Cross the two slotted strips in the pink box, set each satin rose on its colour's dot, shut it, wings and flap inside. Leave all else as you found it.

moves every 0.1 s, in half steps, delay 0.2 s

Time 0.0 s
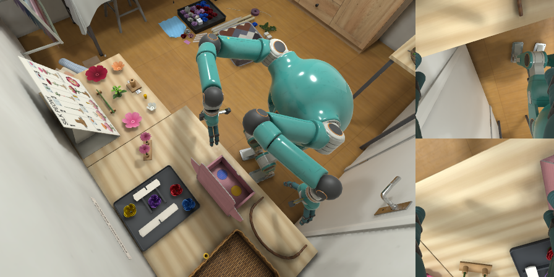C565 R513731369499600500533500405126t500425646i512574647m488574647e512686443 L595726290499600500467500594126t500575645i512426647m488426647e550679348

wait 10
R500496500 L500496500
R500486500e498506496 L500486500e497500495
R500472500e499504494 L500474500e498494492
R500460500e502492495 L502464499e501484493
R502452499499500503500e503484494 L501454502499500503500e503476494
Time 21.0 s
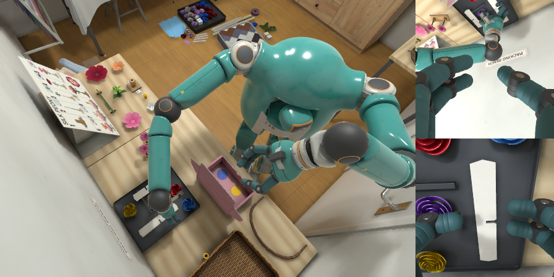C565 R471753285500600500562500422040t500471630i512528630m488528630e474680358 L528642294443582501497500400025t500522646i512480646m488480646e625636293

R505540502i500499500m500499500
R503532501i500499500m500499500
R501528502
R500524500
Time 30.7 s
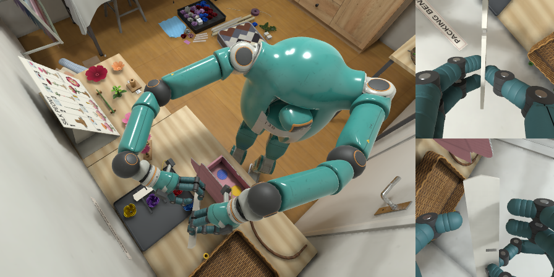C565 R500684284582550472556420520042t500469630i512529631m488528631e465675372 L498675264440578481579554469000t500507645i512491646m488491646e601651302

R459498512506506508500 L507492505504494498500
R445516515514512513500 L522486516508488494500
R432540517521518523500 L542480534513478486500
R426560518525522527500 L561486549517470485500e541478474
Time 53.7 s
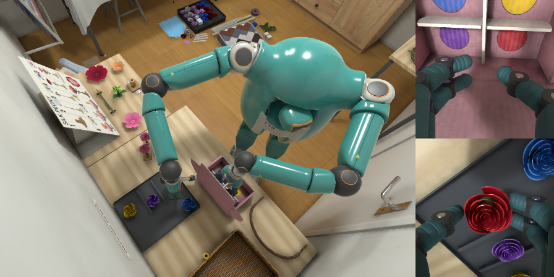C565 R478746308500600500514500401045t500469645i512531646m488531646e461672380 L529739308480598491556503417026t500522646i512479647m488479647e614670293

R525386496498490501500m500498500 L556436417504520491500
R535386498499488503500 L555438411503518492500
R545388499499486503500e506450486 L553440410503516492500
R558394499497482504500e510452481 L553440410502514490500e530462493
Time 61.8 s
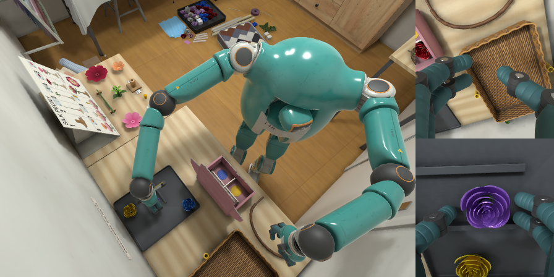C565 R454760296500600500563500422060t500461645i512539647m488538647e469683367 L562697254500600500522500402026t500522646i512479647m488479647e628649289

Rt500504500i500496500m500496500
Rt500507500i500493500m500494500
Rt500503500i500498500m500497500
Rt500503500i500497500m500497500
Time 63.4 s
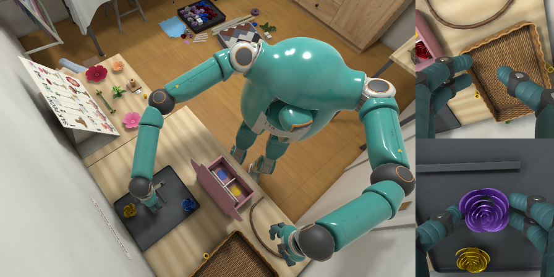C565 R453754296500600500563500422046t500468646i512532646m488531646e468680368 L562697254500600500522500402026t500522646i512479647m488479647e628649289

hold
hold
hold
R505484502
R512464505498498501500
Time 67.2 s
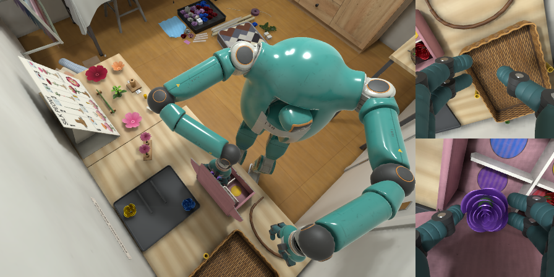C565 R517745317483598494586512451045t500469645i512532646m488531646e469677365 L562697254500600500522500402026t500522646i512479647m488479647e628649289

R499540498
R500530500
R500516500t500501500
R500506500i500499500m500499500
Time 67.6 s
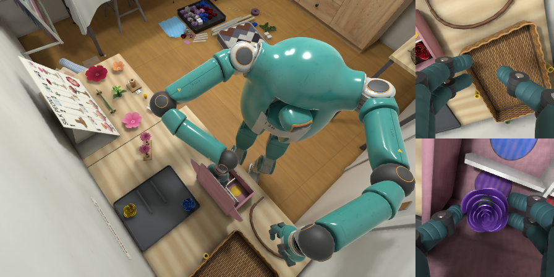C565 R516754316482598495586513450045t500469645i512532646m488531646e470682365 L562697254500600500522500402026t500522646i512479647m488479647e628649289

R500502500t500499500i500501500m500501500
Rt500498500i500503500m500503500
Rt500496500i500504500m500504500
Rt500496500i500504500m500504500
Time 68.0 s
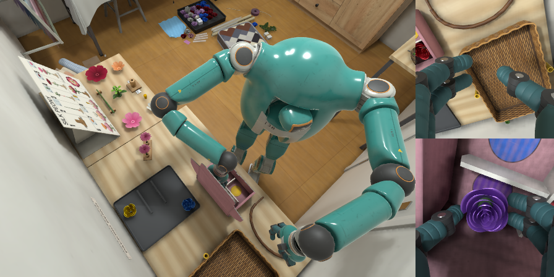C565 R516756316482598495586513450046t500469645i512532646m488531646e470683365 L562697254500600500522500402026t500522646i512479647m488479647e628649289

Rt500496500i500502500
Rt500497500
R500498500
R500492500
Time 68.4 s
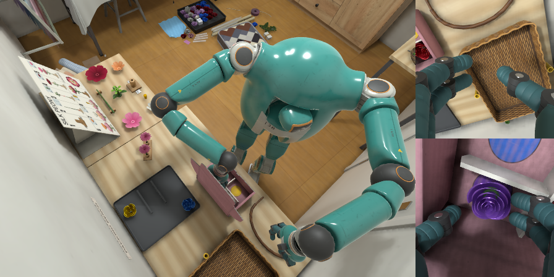C565 R516756316482598495586513450053t500465645i512535646m488535646e470683365 L562697254500600500522500402026t500522646i512479647m488479647e628649289

R500482500
R504464503e498474496
R507446505t500496500i500504500m500505500
R509426509500502500500i500505500
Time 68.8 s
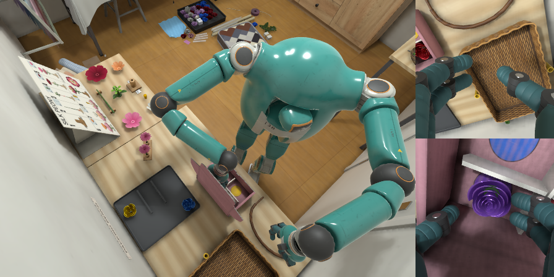C565 R516753316482598495586513450055t500463645i512535646m488535646e469680364 L562697254500600500522500402026t500522646i512479647m488479647e628649289

R512412514501504497500t500496500
R513398516500506496500
R513390516500508496500
R507386510499512494500
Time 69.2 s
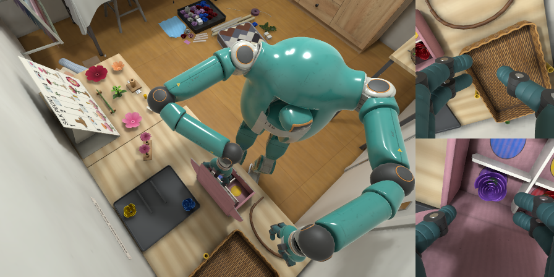C565 R519735318483598494585511449063t500460645i512540646m488539646e468670365 L562697254500600500522500402026t500522646i512479647m488479647e628649289

R498386501500514491500
R487390489501516488500
R476398474500522487500
R460416453497526486500e497462515
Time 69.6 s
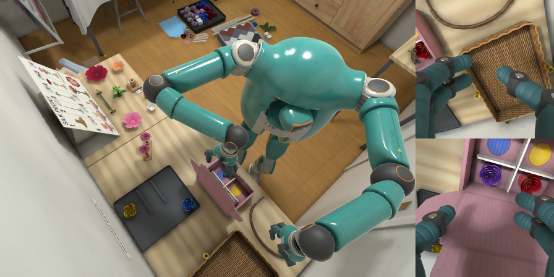C565 R519710320488599495580506441064t500459645i512540646m488540646e466657368 L562697254500600500522500402026t500522646i512479647m488479647e628649289

R447440437495530482500e497476511
R438478428498532483500e499498503
R435516426500530487500
R436548429499528494500
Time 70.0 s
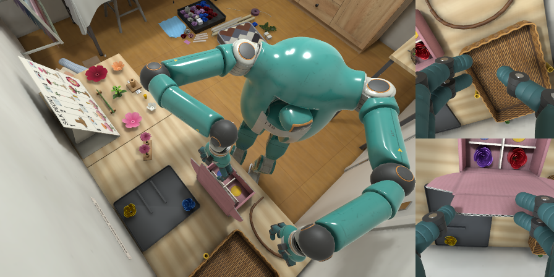C565 R510694309500600494567495426064t500459645i512540646m488540646e466653370 L562697254500600500522500402026t500522646i512479647m488479647e628649289

R445578441502526499500
R458594454504522503500
R466604466505518504500
R476614481505516504500
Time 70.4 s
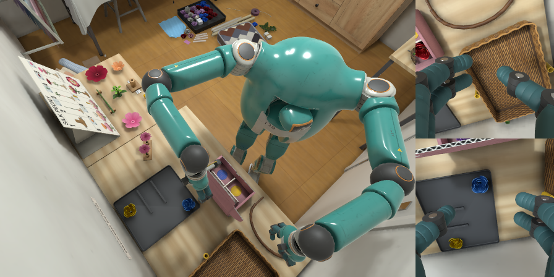C565 R497706295504600495549494413064t500459645i512540646m488540646e468660365 L562697254500600500522500402026t500522646i512479647m488479647e628649289

R486616491504516503500
R493610499504514503500e506544495
R497600504502512504500
R499576507501510502500
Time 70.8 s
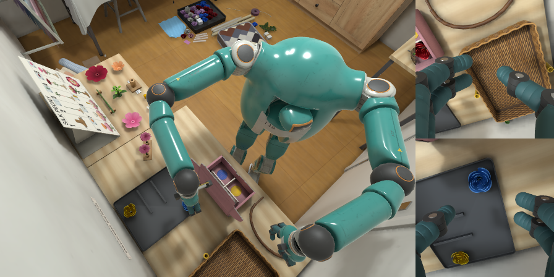C565 R493730291502600499538498408064t500459645i512540646m488540646e470671362 L562697254500600500522500402026t500522646i512479647m488479647e628649289

R501548506501506502500
R502522504
hold
R500500500
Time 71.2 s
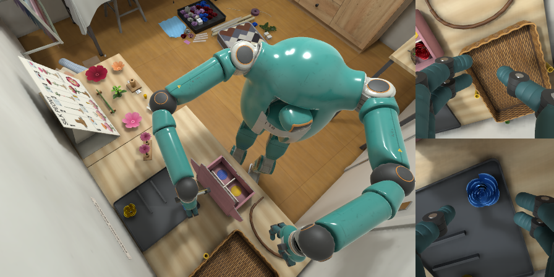C565 R492745292500600500532500405064t500459645i512540646m488540646e470677362 L562697254500600500522500402026t500522646i512479647m488479647e628649289

hold
R500502500t500504500i500496500m500496500
R499506503t500511500i500488500m500489500
R499514503t500503500i500498501m500498501
R497524504t500502500i500498500m500498500
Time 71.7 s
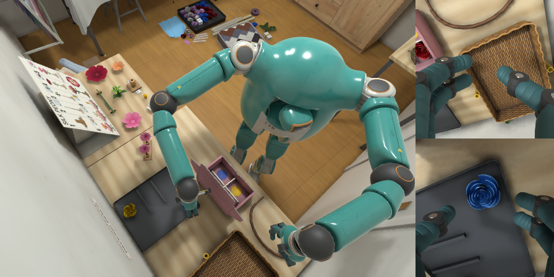C565 R492746292500600500532500405057t500462646i512537646m488537646e470677362 L562697254500600500522500402026t500522646i512479647m488479647e628649289

R496530505t500505500i500495500m500496500
R496532505t500505500i500495500m500495500
R498532505t500505500i500495500
R498530505i500499500m500499500
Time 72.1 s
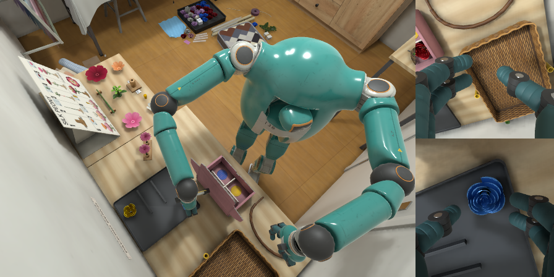C565 R492752293500600500532500405046t500468646i512531647m488532646e471680363 L562697254500600500522500402026t500522646i512479647m488479647e628649289

R497526504t500503500i500498500m500498500
R493518508t500502500m500499500
R489510513t500501500m500498500
R489504513t500499500
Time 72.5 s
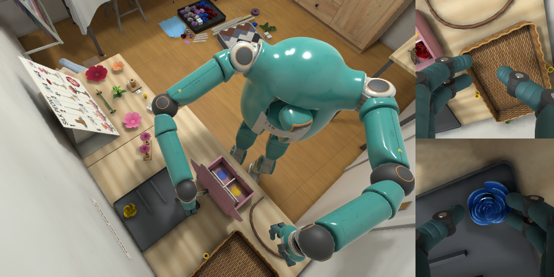C565 R491757294500600500532500405041t500471646i512529647m488530646e471683364 L562697254500600500522500402026t500522646i512479647m488479647e628649289

R492502511t500495500i500503500m500503500
Rt500488500i500511500m500511500
Ri500513500m500513500
R500500500t500493500i500511500m500508500
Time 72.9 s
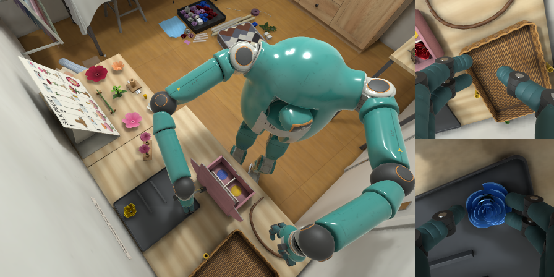C565 R489758296500600500532500405048t500467646i512532647m488532647e469683366 L562697254500600500522500402026t500522646i512479647m488479647e628649289

Ri500503500
Ri500499500m500499500
R500500500m500499500
R500502500
R500506500
R500508500
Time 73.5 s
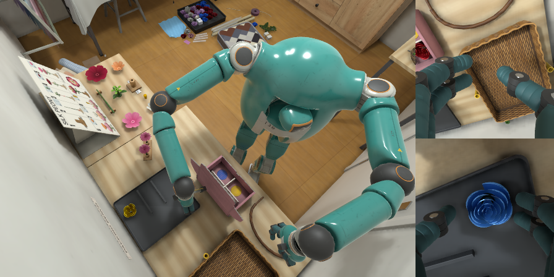C565 R489758296500600500532500405062t500460646i512540647m488539647e469683366 L562697254500600500522500402026t500522646i512479647m488479647e628649289

R501510497
R501510497
hold
R500502500
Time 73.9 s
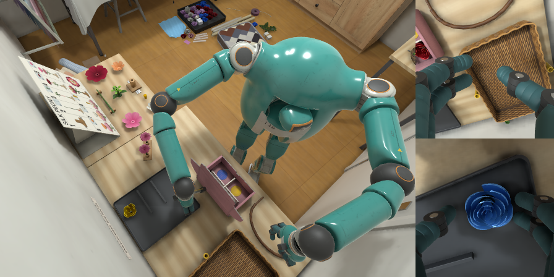C565 R489760296500600500532500405062t500460646i512540647m488539647e470684366 L562697254500600500522500402026t500522646i512479647m488479647e628649289

Rt500504500i500496500m500496500
Rt500511500i500488500m500488500
Rt500503500i500498500m500498500
Rt500502500i500498500m500498500
Rt500501500i500499500m500499500
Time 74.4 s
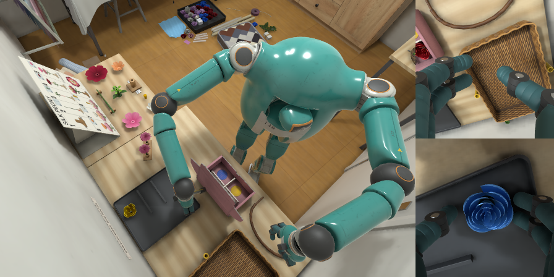C565 R489760296500600500532500405051t500466646i512534647m488534647e470684366 L562697254500600500522500402026t500522646i512479647m488479647e628649289

Rt500505499i500496499m500496499
hold
Rt500501500i500499500m500495500
Rt500503500i500498500m500498500
Rm500499500
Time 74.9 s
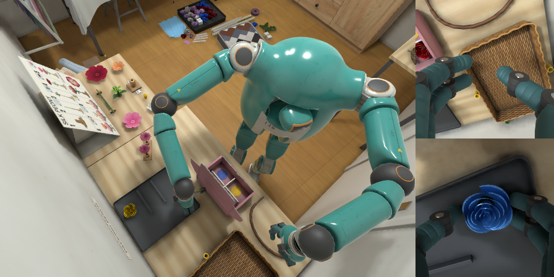C565 R489760296500600500532500405048t500467645i512533646m488532646e470684366 L562697254500600500522500402026t500522646i512479647m488479647e628649289

Rt500504499
R500496500m500498500
R500490500
R500478500
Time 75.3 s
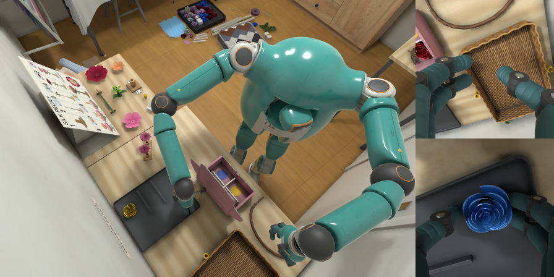C565 R489760296500600500532500405047t500468646i512533647m488532646e470684366 L562697254500600500522500402026t500522646i512479647m488479647e628649289

R500470500
R500470500
R500478500e496482500
R500488500
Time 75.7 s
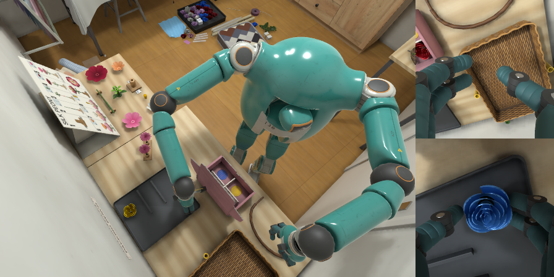C565 R489755296500600500532500405047t500468645i512533647m488532647e469681366 L562697254500600500522500402026t500522646i512479647m488479647e628649289

hold
hold
R498482501
R496460500
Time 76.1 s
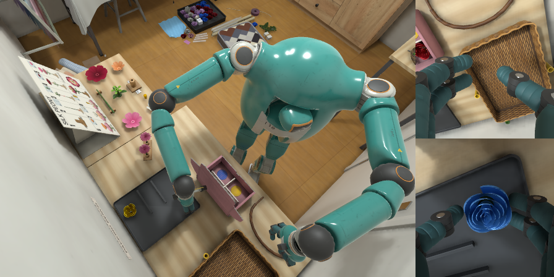C565 R489753296500600500532500405046t500468645i512532647m488532647e469679366 L562697254500600500522500402026t500522646i512479647m488479647e628649289

R496430500
R499406503
R501390506
R506384511501500502500
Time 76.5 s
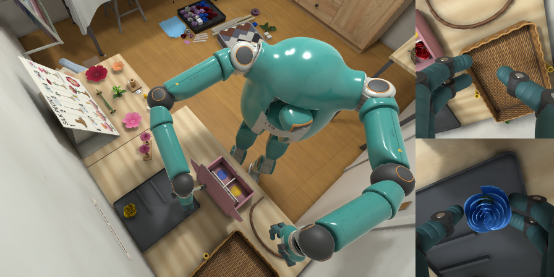C565 R489741296500600500532500405046t500469645i512532647m488531647e467673367 L562697254500600500522500402026t500522646i512479647m488479647e628649289

R513384516499502503500t500502500i500497499e493440508
R519386519
R532390526501500502500
R542396534501500502500
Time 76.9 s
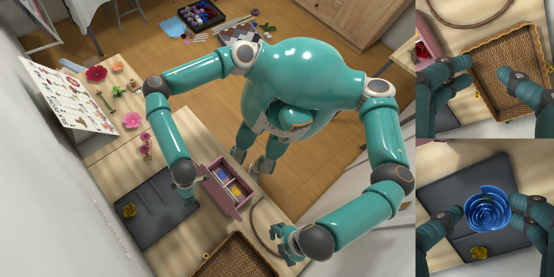C565 R491716299498600499532500405046t500469645i512532646m488531647e465660370 L562697254500600500522500402026t500522646i512479647m488479647e628649289

R556414543501502502500
R569434550502502504500
R580466555502504504500
R584502558503506501500e507488492
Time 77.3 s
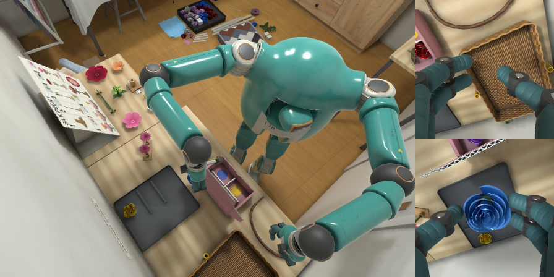C565 R501695308497600499531500405045t500468645i512531646m488531647e466652371 L562697254500600500522500402026t500522646i512479647m488479647e628649289

R579540554504506500500
R569568547504506500500
R558590538504508500500
R547602530504508500500
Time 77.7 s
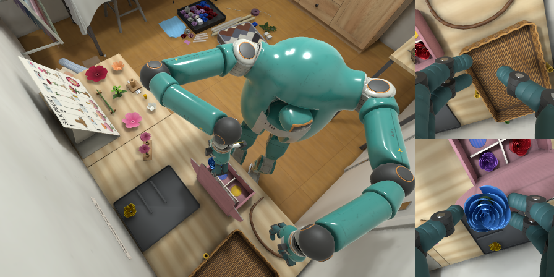C565 R519698320494600501527502404045t500469645i512531646m488531647e467653368 L562697254500600500522500402026t500522646i512479647m488479647e628649289

R537610524
R527612518502504499500i500499500m500497499
R520608512502504499500
R514600511502504499500
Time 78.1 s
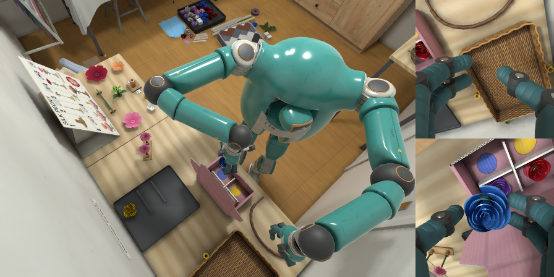C565 R528721326494600503523505403045t500469645i512531646m488531647e469666363 L562697254500600500522500402026t500522646i512479647m488479647e628649289

R510576506
R505550504500502500500
R501524502
hold
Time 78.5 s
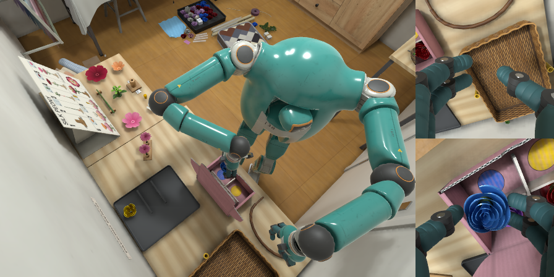C565 R531741328494600505520506402045t500469645i512531646m488530646e470677362 L562697254500600500522500402026t500522646i512479647m488479647e628649289

R500500500
hold
R500502500
R500508500
R500518500503500501500
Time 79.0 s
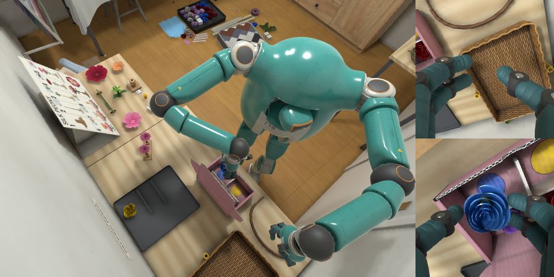C565 R531743328494600505520506402045t500469645i512531646m488530646e470677362 L562697254500600500522500402026t500522646i512479647m488479647e628649289

R498534501
R498546501503498501500e505518497
R500548500
R500540500
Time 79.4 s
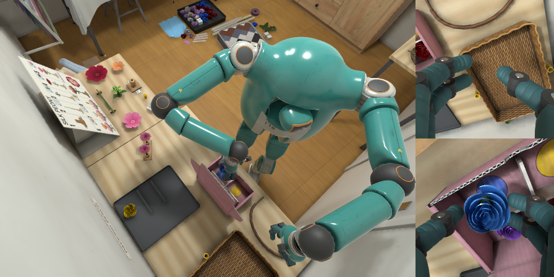C565 R531750328494600507520508402045t500469645i512531646m488530646e471681362 L562697254500600500522500402026t500522646i512479647m488479647e628649289

R500528500
R500514500m500499500
R500506500t500501500m500499500
Rt500499500i500501500m500501500
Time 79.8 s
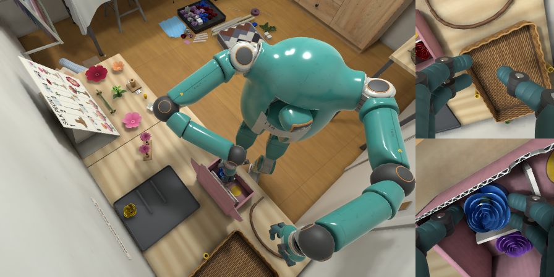C565 R531756328494600507521508402045t500469645i512531646m488530646e472684362 L562697254500600500522500402026t500522646i512479647m488479647e628649289

Rt500498500i500503500m500502500
Rt500496500i500504500m500504500
Rt500496500i500504500m500504500
Ri500502500
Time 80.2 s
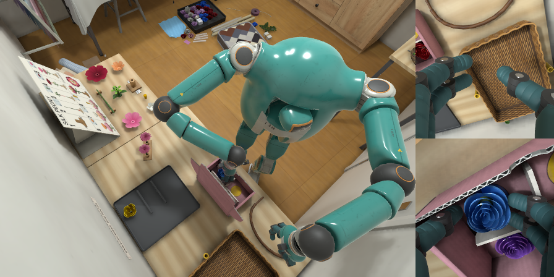C565 R531756328494600507521508402048t500467645i512533646m488532646e472684362 L562697254500600500522500402026t500522646i512479647m488479647e628649289

Rt500498500m500503500
Ri500501500
R500492500t500499500
R500480500
R500462500
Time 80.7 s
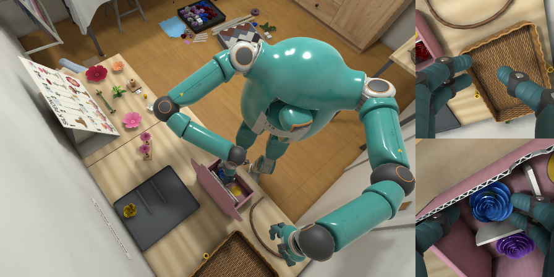C565 R531756328494600507520508402054t500464645i512535646m488535646e472684362 L562697254500600500522500402026t500522646i512479647m488479647e628649289

R500442500t500496500i500505500m500504500
R496422502497494499500
R493406504496490497500t500496500
R488394506494486497500
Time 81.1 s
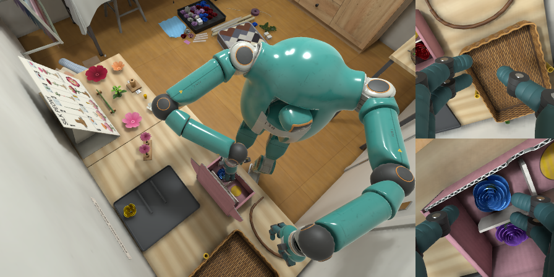C565 R531746328494600506521507403058t500462645i512537646m488537646e470677362 L562697254500600500522500402026t500522646i512479647m488479647e628649289

R481388507492482497500
R473388505493480495500i500500501
R462392500494482497500
R446400492494484497500e479434560
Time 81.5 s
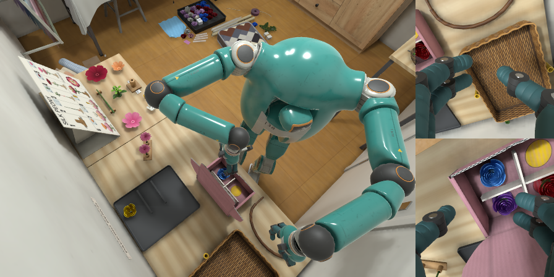C565 R528722330496600500533501406063t500459645i512540646m488539646e465662369 L562697254500600500522500402026t500522646i512479647m488479647e628649289

R433410483494484497500
R420422476492484497500
R410438470493484499500
R399456462496486500500
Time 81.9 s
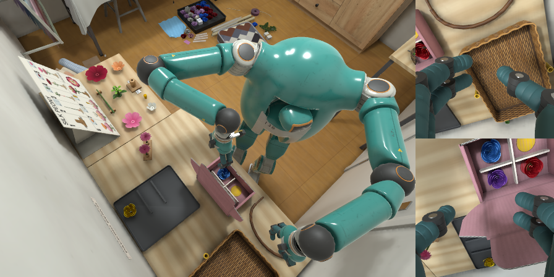C565 R515701327499600494545495411063t500459645i512540647m488539646e461650383 L562697254500600500522500402026t500522646i512479647m488479647e628649289

R395474458497490504500
R393494454497492506500
R395508453497494508500
R397522452498494510500
